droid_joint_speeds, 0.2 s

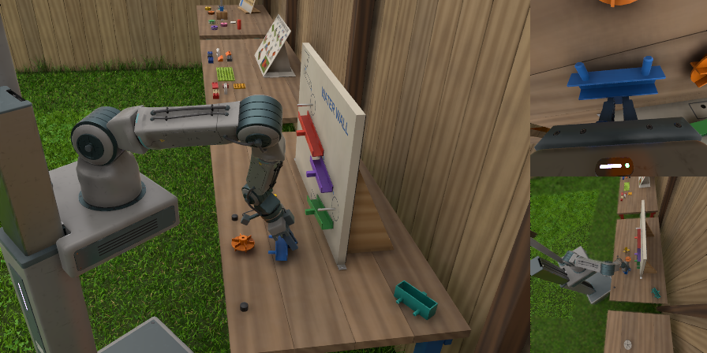R joints 58 75 33 116 36 -49 -44, 487 -251 34, 35 -36 -86, 72 69 0, 13. Torso joints 604. Base. Camera -401 -986 967, 61 60 -52, 71 -71 2

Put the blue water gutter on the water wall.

[0.20, -0.16, -0.07, 0.20, -0.60, 0.41, -0.41, 1.00, 0.007, 0.000, 0.000, 0.00]
